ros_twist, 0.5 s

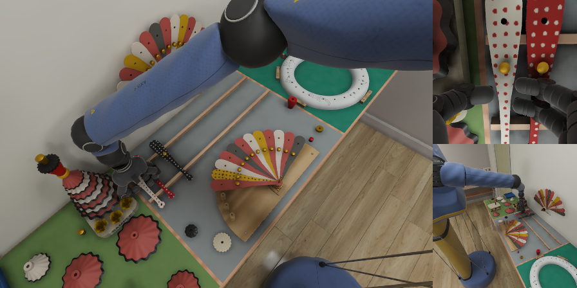R 830 171 781, 1 0 -100, -6 -100 0, 24, tips 0 -25 158, 15 22 160, -15 21 161. Base. Camera 377 166 1590, 40 -32 -86, -72 -69 -8

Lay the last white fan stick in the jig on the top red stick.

twist: {linear: {x: 0.000, y: 0.000, z: 0.000}, angular: {x: 0.00, y: 0.00, z: 0.00}}
gripper: {position: 0.009}
thumb: {thumb_x: 0.000, thumb_y: 0.014, thumb_z: 0.000}
index: {index_x: 0.000, index_y: -0.015, index_z: -0.001}
middle: {middle_x: 0.000, middle_y: -0.020, middle_z: -0.002}
cmd_vel: {linear: {x: 0.000, y: 0.000}, angular: {z: 0.000}}
